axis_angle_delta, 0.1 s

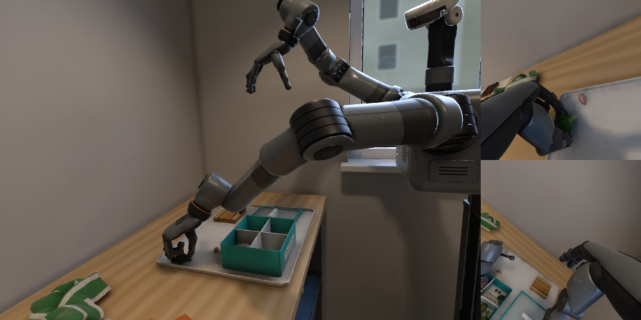R 504 51 477, 0 0 -100, 100 0 0, 96, tips 17 -13 122, 29 106 123, 6 107 125, -18 107 121. L 706 305 22, 1 -1 -100, -85 -53 0, 13, tips 16 -26 123, 25 -67 125, 6 -44 72, -13 -41 65. Base. Camera 271 928 427, 35 -92 -19, -94 -35 -6

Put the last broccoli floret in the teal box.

right position: 0.0 0.0 0.0
left position: -0.1 0.0 1.3; rotation: -0.02 0.01 1.00 0.3; gripper: 0.0; thumb: 0.1 -1.0 -0.2; index: -0.1 1.1 -0.3; middle: 0.0 0.0 -0.3; ring: 0.0 0.0 -0.3
base: 0.0 0.0 0.0
